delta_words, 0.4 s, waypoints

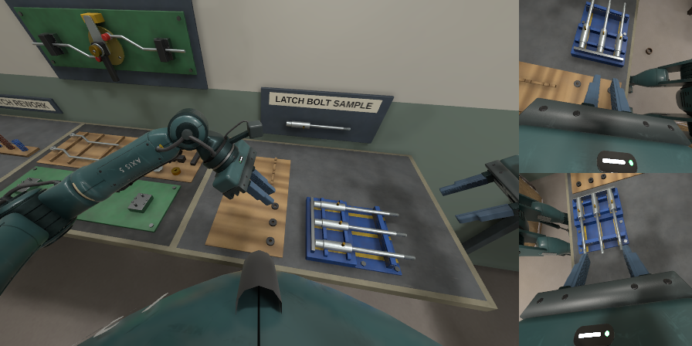R 414 343 243, -69 71 12, 16 -1 99, 60. L 19 343 267, 67 73 -11, -16 0 -99, 20. Base. Camera 494, 0 72 70, 100 0 0

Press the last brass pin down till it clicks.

done
